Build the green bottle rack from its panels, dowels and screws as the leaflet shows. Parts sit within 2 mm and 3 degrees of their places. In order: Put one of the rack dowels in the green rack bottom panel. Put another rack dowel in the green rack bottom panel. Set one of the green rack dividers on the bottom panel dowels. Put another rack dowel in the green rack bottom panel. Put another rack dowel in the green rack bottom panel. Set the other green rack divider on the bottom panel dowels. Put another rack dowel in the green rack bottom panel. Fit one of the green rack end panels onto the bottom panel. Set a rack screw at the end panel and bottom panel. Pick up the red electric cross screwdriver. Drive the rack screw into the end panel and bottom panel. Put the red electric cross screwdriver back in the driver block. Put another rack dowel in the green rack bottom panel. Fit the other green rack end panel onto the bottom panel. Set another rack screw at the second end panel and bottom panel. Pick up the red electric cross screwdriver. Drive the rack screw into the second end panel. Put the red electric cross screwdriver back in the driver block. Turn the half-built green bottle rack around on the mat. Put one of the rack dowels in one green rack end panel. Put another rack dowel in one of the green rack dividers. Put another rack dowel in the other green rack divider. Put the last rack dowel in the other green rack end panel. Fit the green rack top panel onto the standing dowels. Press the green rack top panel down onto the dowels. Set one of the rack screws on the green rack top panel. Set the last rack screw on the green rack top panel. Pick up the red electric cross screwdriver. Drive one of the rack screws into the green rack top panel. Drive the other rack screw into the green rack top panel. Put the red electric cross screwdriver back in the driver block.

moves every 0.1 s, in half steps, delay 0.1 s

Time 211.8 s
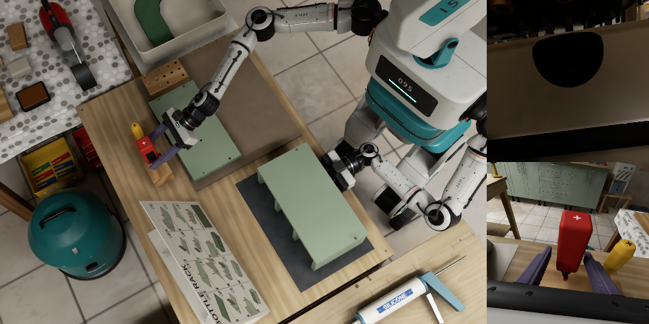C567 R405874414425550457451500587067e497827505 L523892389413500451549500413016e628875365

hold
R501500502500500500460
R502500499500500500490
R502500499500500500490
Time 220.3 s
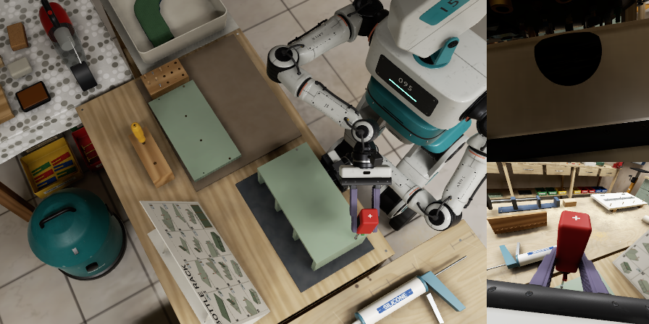C567 R564843344499552415400500501042e512809456 L523892389413500452548500413016e628875365

hold
R498530499
hold
hold
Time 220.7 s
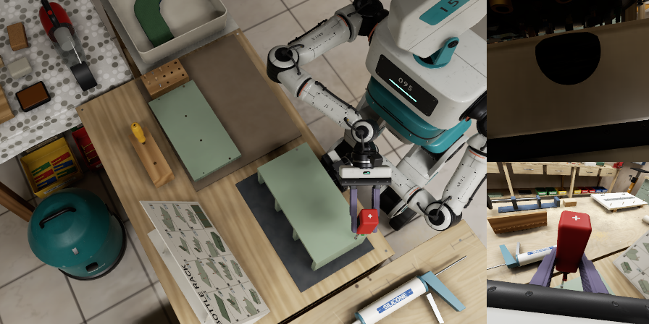C567 R564843344500552415400500500042e512810456 L523892389413500452548500413016e628875365

hold
hold
hold
hold
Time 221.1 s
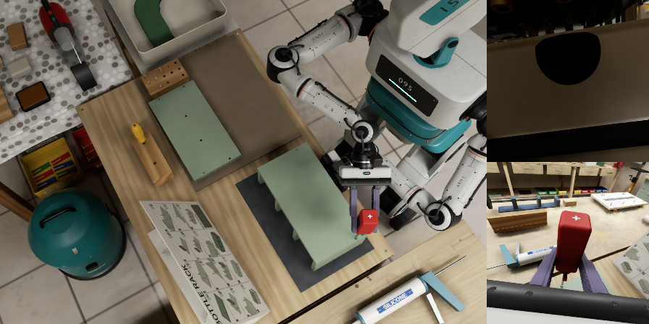C567 R564844344500552415400500500042e512810456 L523892389413500452548500413016e628875365

hold
R498526499
hold
R498528499
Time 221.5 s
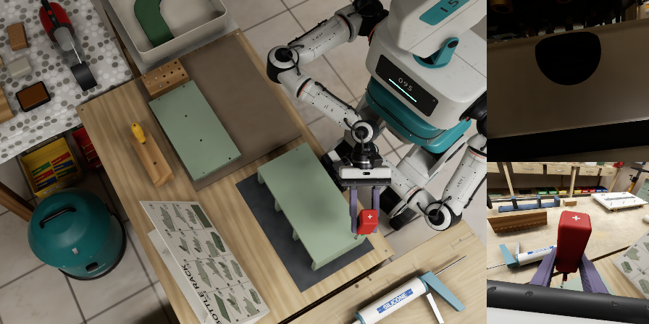C567 R564844344500552415400500500042e512810456 L523892389413500452548500413016e628875365

hold
R498530499 L500498500
R498530499
R498532499
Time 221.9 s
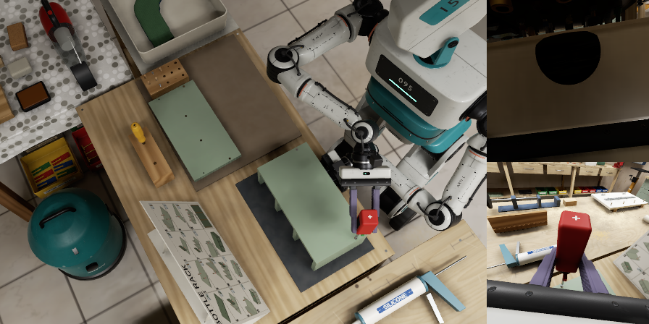C567 R564844344500552415400500500042e512810456 L523892389413500452548500413016e628875365

R498532499
R498532499
hold
hold
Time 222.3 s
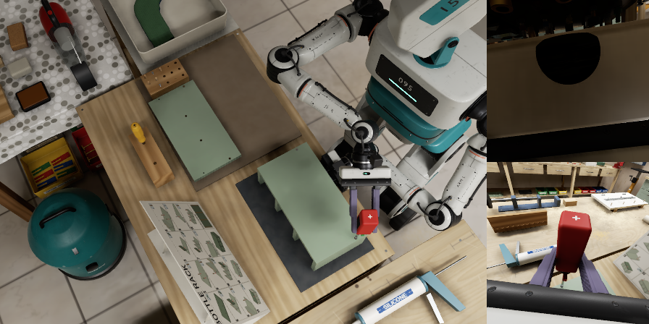C567 R564844344500552415400499500042e512810456 L523892389413500452548500413016e628875365

hold
hold
hold
hold
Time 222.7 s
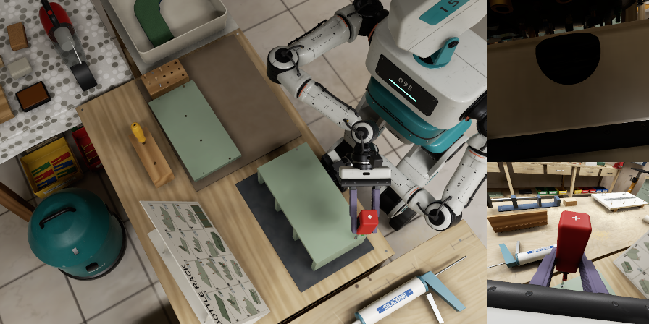C567 R564845344500552415400499500042e512811456 L523892389413500452548500413016e628875365

hold
R498530499
hold
R498530499
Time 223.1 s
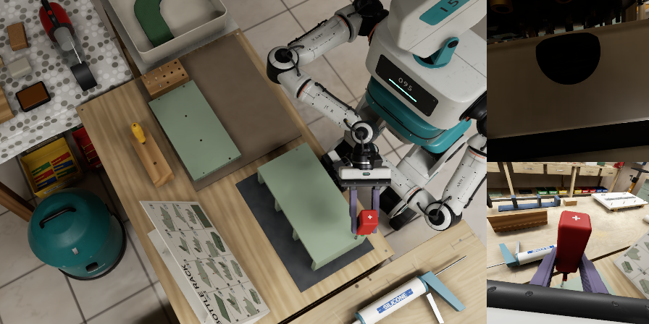C567 R564845344500552415400499500042e512811456 L523892389413500452548500413016e628875365

R498532499
hold
R498532499
R498534499
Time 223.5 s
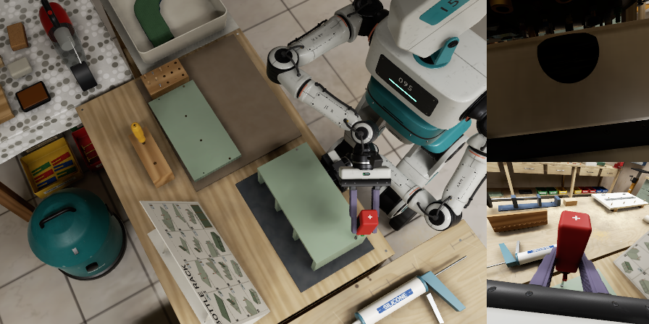C567 R564845344500552414400499500042e512811456 L523892389413500452548500413016e628875365

hold
hold
hold
hold
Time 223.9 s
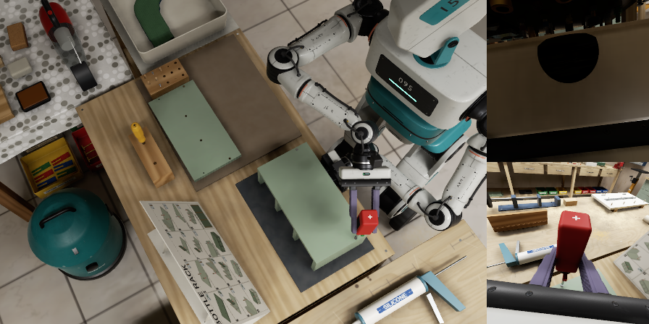C567 R564845344500552414400499500042e512811456 L523892389413500452548500413016e628875365

hold
hold
R497532497
hold
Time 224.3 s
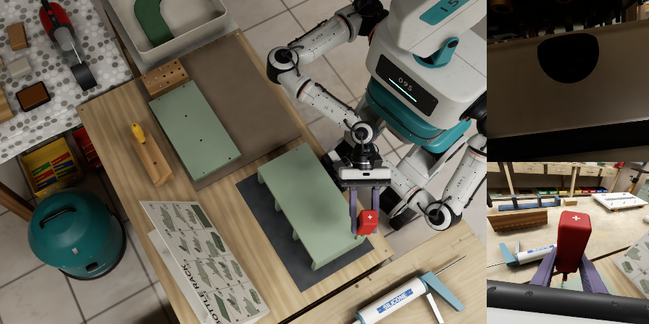C567 R564846344500552414400499500042e512811456 L523892389412500452548500412016e628875365

R498532499
hold
R496532499
hold
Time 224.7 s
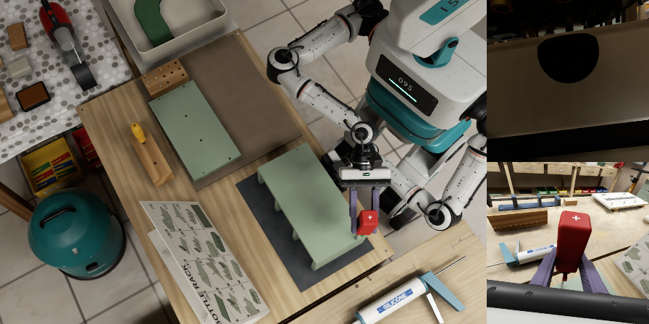C567 R564846344500552414400499500042e512811456 L523892389412500452548500412016e628875365

R498532499
hold
R498532499
hold
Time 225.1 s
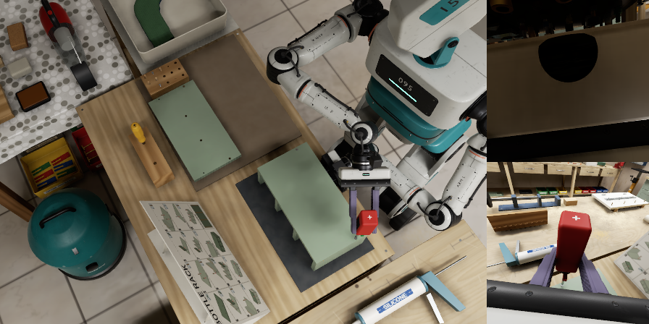C567 R564846344500552414400499500042e512811456 L523892389412500452548500412016e628875365

hold
hold
hold
R498532499
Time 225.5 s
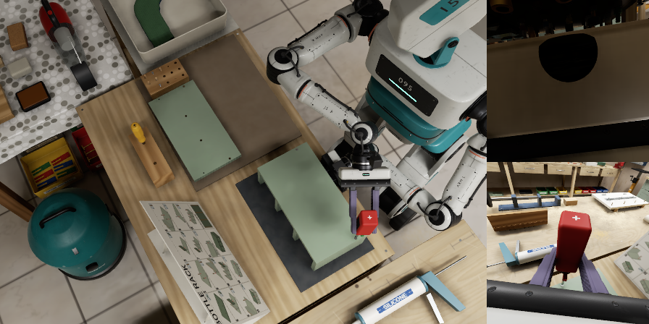C567 R564846344500552414400499500042e512812456 L523892389412500452548500412016e628875365

hold
R498534499
hold
hold
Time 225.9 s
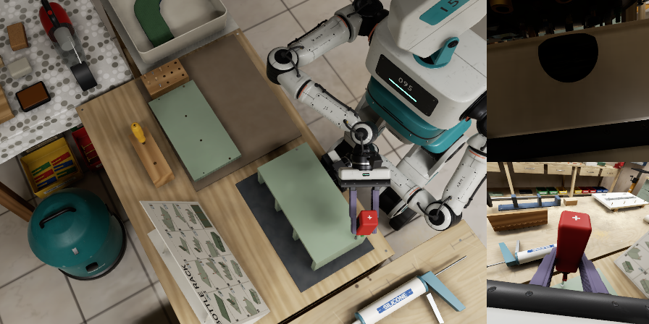C567 R564846344500552414400499500042e512812456 L523892389412500452548500412016e628875365

R495534497
hold
hold
R498534499
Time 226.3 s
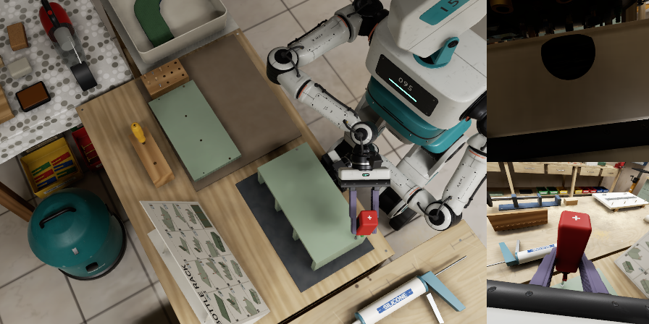C567 R564847344500552414400499499042e512812456 L523892389412500452548500412016e628875365

hold
hold
hold
hold
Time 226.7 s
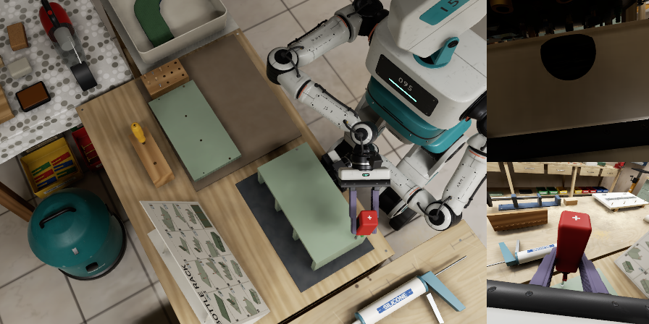C567 R564847344500552414400499500042e512812456 L523892389412500452548500412016e628875365

hold
R495534497
hold
R496534499
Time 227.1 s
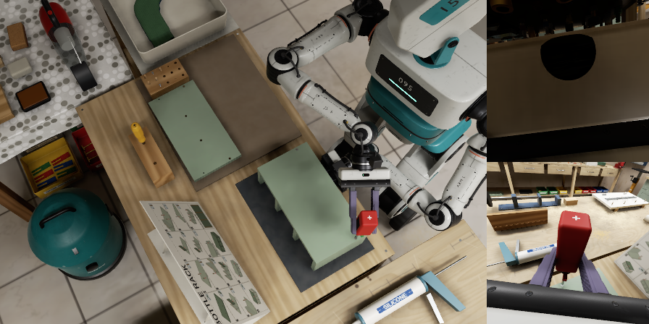C567 R564847344500552414400499499042e512812456 L523892389412500452548500412016e628875365

hold
R498534499
hold
R497534497
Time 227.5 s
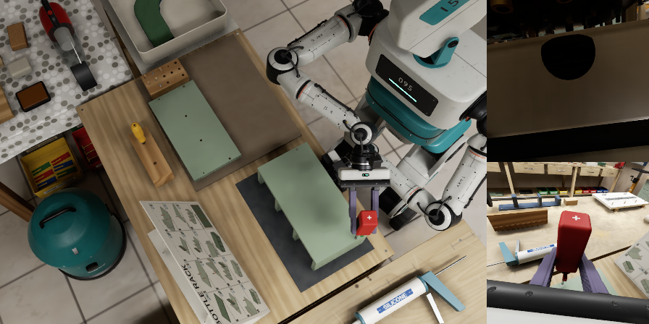C567 R564847344500552414400499499042e511812456 L523892389412500452548500412016e628875365

hold
hold
hold
R496534499
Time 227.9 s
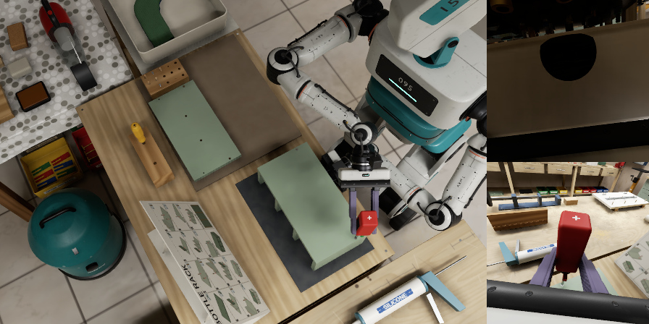C567 R564847344500552415400499499042e512812456 L523892389412500452548500412016e628875365

hold
R496536499
R497536497506506498500
hold
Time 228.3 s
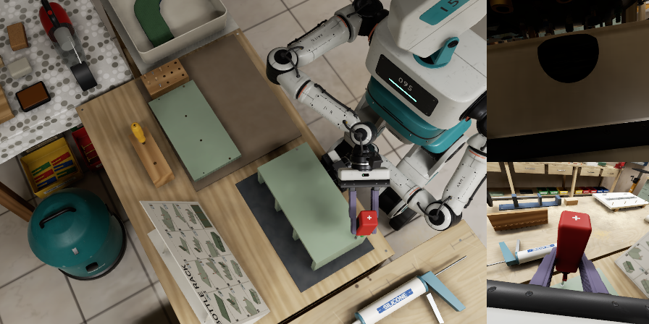C567 R564847344500552414400499499042e511812456 L523892389412500452548500412016e628875365

hold
R496536499
hold
hold
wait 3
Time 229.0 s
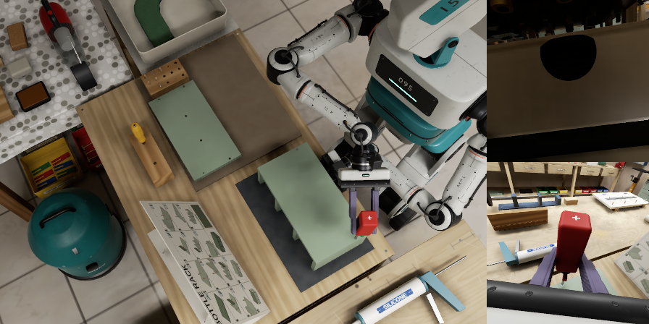C567 R564847344500552415400499499042e512812456 L523892389412500452548500412016e628875365

hold
hold
R496538499
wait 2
R496520501501506498500
R495500504497506497500
R495470504
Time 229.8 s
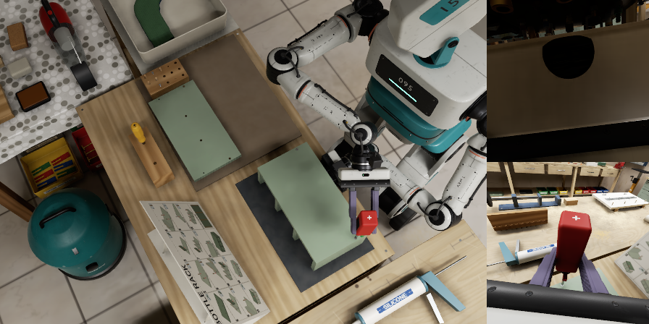C567 R564847345500551414400499500042e511812456 L523892389412500452548500412016e628875365

R487442506500504500500
R449444524498510501500
R406466542498518501500 L499494498
R382482552500522500500 L499476498498500499500
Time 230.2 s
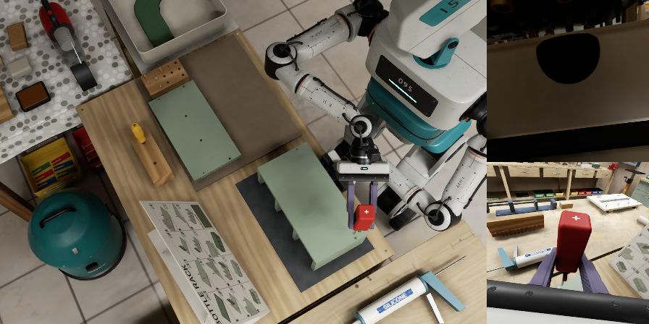C567 R559839347496551414400500505042e509808460 L523892389412500452548500412016e628875365

R377490555500524500500 L501454496493500496500
R377498555500526500500 L503428491469500486500e486468473
R375504558500526500500 L504420484446500474500e479454465
R375508556500524500500 L503426480435500469500e478448461
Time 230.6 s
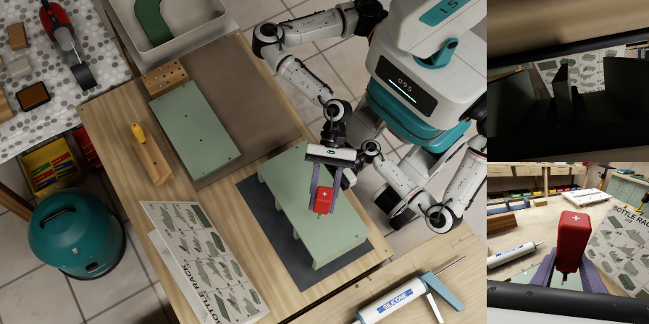C567 R532837359481550416403501523042e501807477 L523884388413502452548491413016e628872362

R377526557502524501500 L503436474424500470500e477446463
R378532559504526501500 L505438475420500470500e478448469
R378532559504526499500 L505438474421498471500e479448473
R380530559503524497500 L501444477423500473500e476444476
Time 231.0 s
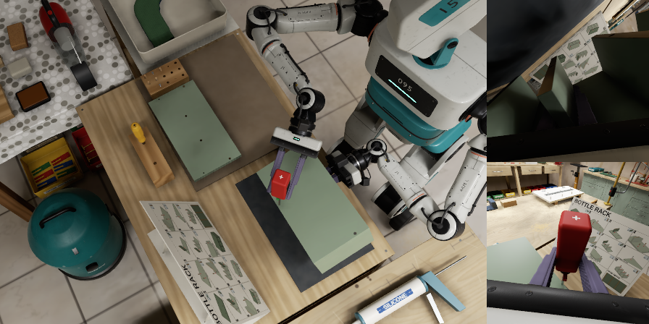C567 R503838371465549420409500540042e497810493 L525874384412505453536443426024e625861353

R375516558500524500500 L504476478425500466500e482446476
R379516557500524500500 L506482477427500465500e485450479
R380516559500524500500 L507480475432498468500e489452483
R380514559501524502500 L504478480442500473500e490456486
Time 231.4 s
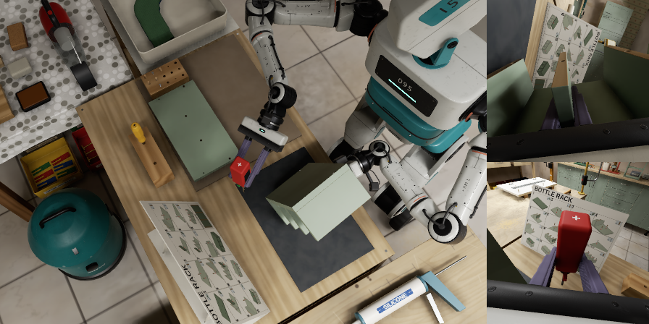C567 R476844383452551429417501556042e497813505 L525867379412502452516407467016e621849348

R378514559499524502500 L504480486454500480500e491464490
R380516559498524501500 L504490493474500489500e495482497
R380516559500526500500 Le498496501
R380514561501526502500
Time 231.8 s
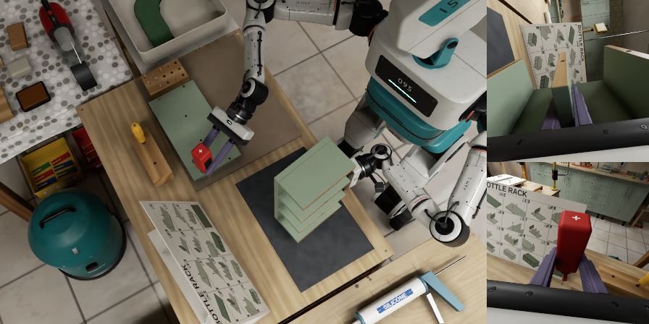C567 R449848396440551438429501570042e497815512 L526865375412501452499400500016e620842345

R382514560501524502500 L500492500
R385512557500522500500
R396510552498522501500
R422506538499518502500
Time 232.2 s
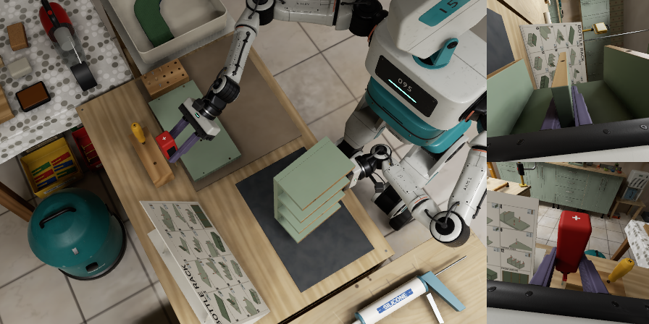C567 R422852408430551451443500582042e497817512 L526865375412501452499400500016e620842345

R451504525501510502500
R478498511
R497496503498502501500
hold
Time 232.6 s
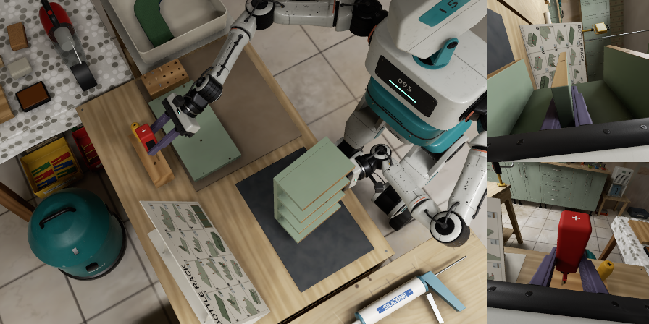C567 R409854415425551457450500587042e497818509 L526865375412501452499400500016e620842345

hold
hold
hold
R504494499
hold
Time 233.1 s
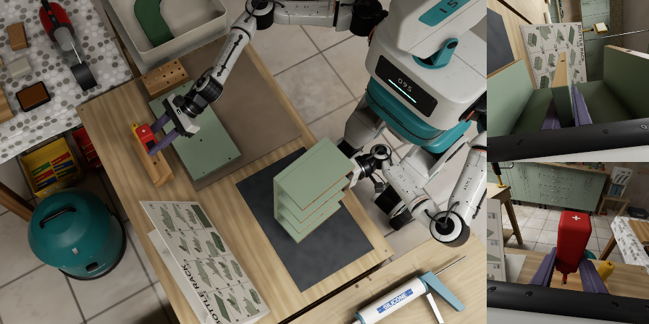C567 R409854414425551457451501587042e497818509 L526865375412501452499400500016e620842345

hold
hold
L503496495483500491500
L505502488463502475500e496468493
L508508483450504465500e495452489
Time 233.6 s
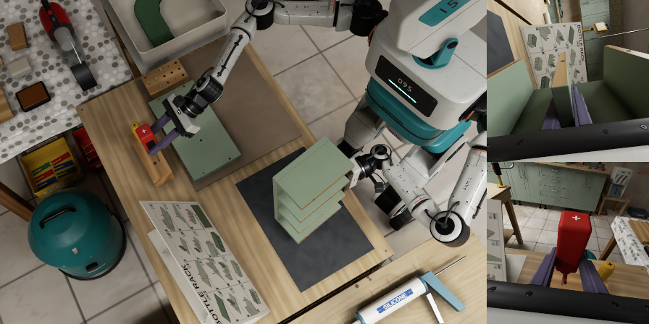C567 R410853414425551457451501587042e497818509 L526865375412502452495400504016e620841345

R502496501 L509512481444506460500e493448492
L508518479442506459500e491454497
L506520477442506461500e487450498
L508524477441506461500e491466498
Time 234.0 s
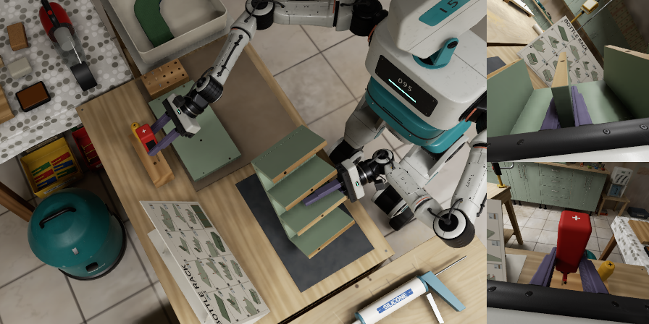C567 R410853414425551457451501587042e497818509 L528870371412511453465418545016e619829343

L508530477441508463500e511502495
L508540477442510465500e519524494
L508546477442510467500e522542498
L507558481449508469500e525556499
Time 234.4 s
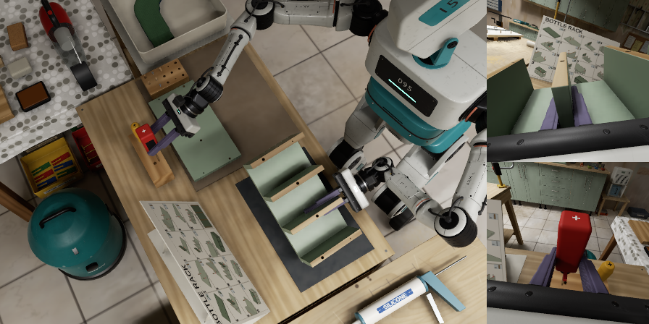C567 R410853414425551457451501587042e497818509 L529878365414517453450463578016e619827342

L506564486460508477500e525566505
L504552493478506490500e525558505
L504534499496502499500e516540506
L502512501e506522507
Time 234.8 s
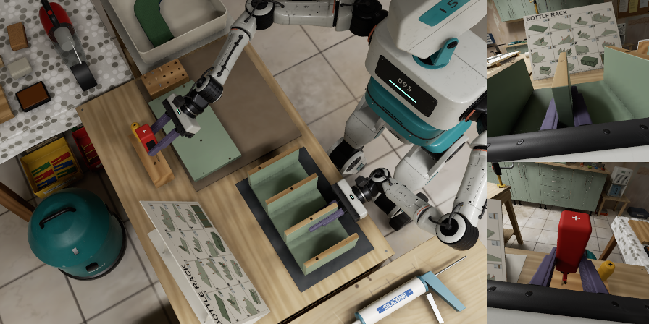C567 R410854414425551457451501587042e497818509 L530893362415519452451502587016e624839342

Le501508504
hold
hold
hold
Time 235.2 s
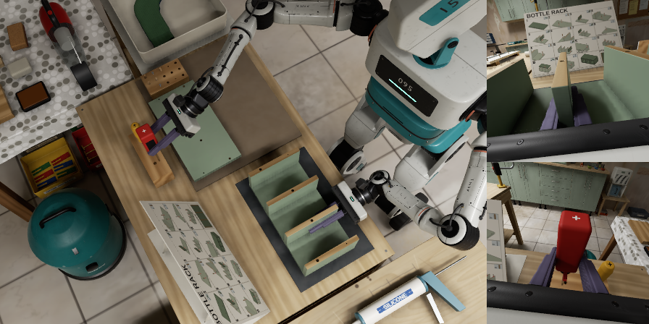C567 R410853414425551457451501587042e497818509 L530895361414518452451500587016e625842343

L501498504500500500524
L499506502
hold
L502506499499500498500
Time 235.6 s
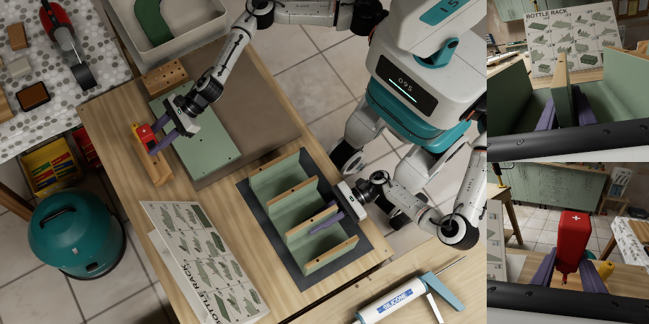C567 R410853414425550457451501587042e497818509 L530895362414518452451500587037e625842343

hold
hold
hold
R490502501
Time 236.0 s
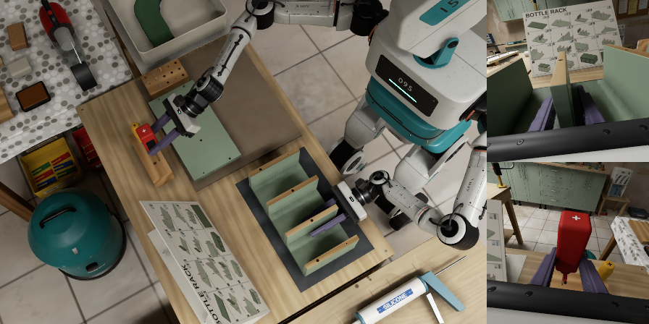C567 R410853414425550457451501587042e497818509 L530895362414518452451500587040e625842343

R480508502501500502500
R480516502
R486522502
R494528500
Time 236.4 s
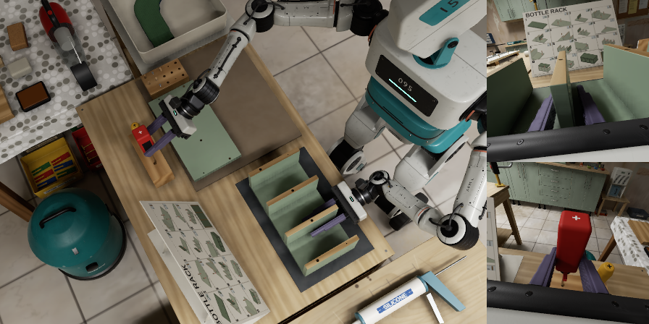C567 R406856414425550457451500587042e497819507 L530896362414519452451500587040e625842343

R500536500
R502546499
R502562501
R501582502
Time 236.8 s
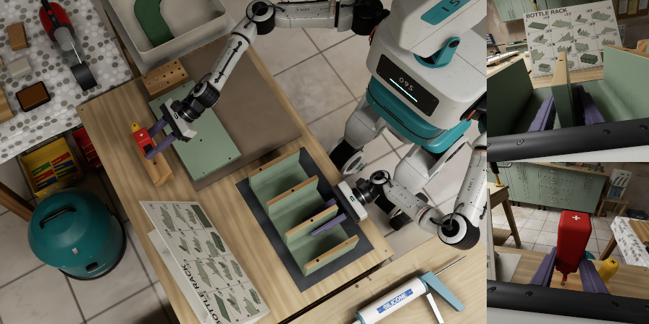C567 R406860414424548457451500587042e497822506 L530895362414518452451500587040e625842343

R498594501
R498522499
hold
hold
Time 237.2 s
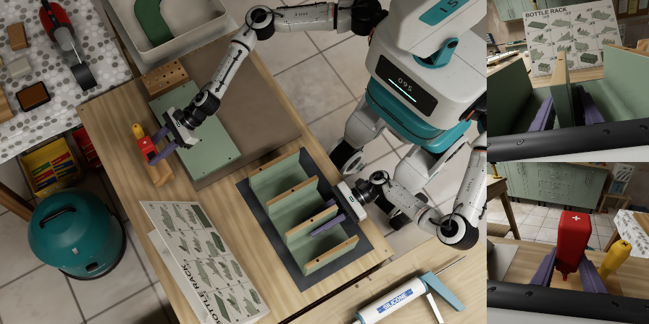C567 R406873414425550457451500587042e497827505 L530895362414518452451500587040e625842343

R500502500
hold
hold
hold
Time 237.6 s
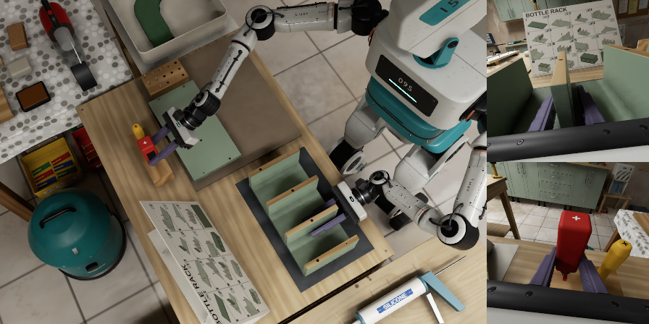C567 R406873414425550457451500587042e497827505 L530895362414519452451500587040e625842343

R498498501
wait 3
R500498500500500500526
hold
hold
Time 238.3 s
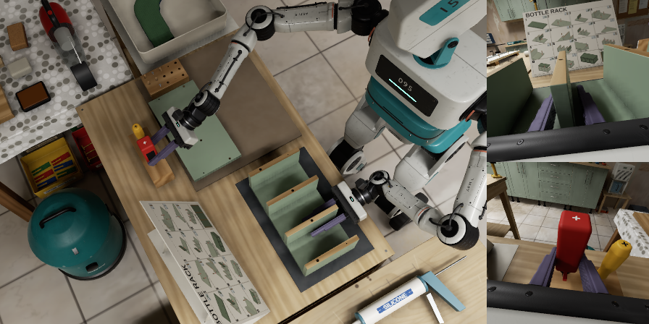C567 R405874414425550457451500587042e497827505 L530896362414519452451500587040e625842343

hold
hold
hold
hold
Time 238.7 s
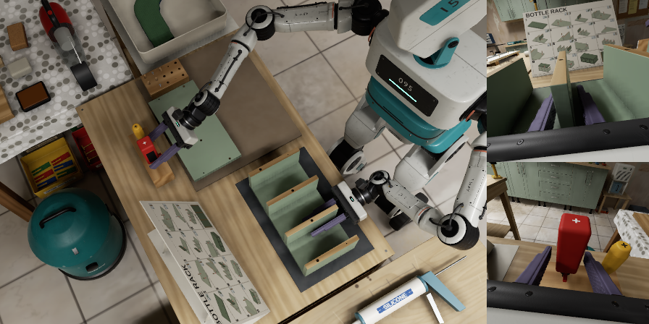C567 R405873414425550457451500587068e497826505 L530895362414518452451500587040e625842343

hold
hold
hold
R500502500
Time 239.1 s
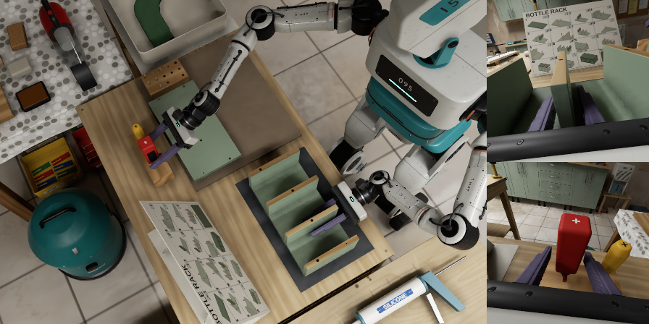C567 R405873414425550457451500587068e497826505 L530895362414518452451500587040e625842343

hold
R500502500
hold
hold
hold
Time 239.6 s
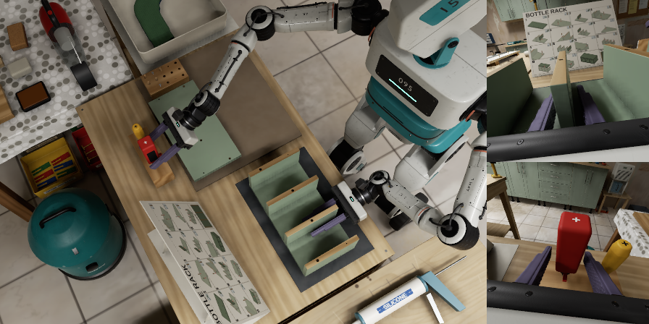C567 R405874414425550457451500587068e497827505 L530895362414518452451500587040e625842343

R517488509 L500478500
R535474521 L500454500503500497500
R553458532 L499446498512498478500e508432477
R562446534 L497452497521498458500
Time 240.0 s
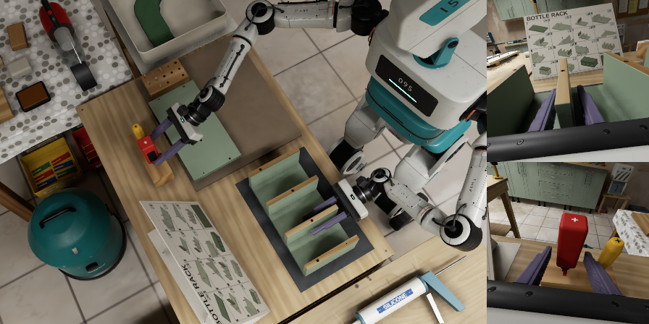C567 R411870418425550457451500587068e497826510 L530889361415522452451500587040e626839342

R545422524 L498466501527500450500e513418481
R520400511500500500491 L502480499530500447497e516446489
R507390504e500454508 L504484499532500445500e508462493
R500390506501502498500 L503484503532500445500e494476500
